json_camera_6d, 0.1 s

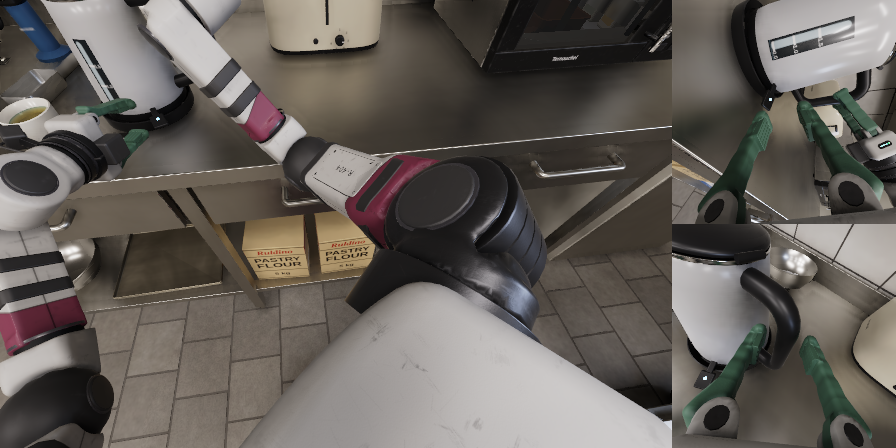R -275 -345 493, -57 -34 75, 77 -53 35, 44. L -344 -171 471, 1 -65 76, 0 -76 -65, 34. Camera 375, 0 -55 -83
{"right": {"position": [-0.275, -0.345, 0.493], "rotation": [-0.278, -0.781, -0.559, 0.775, -0.527, 0.350], "gripper": 0.044}, "left": {"position": [-0.344, -0.171, 0.471], "rotation": [-1.000, -0.006, 0.013, -0.003, -0.761, -0.648], "gripper": 0.034}}

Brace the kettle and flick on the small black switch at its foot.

{"right": {"position": [-0.258, -0.332, 0.474], "rotation": [-0.275, -0.778, -0.564, 0.780, -0.524, 0.342], "gripper": 0.044}, "left": {"position": [-0.343, -0.171, 0.471], "rotation": [-1.000, -0.008, 0.013, -0.002, -0.762, -0.648], "gripper": 0.044}}
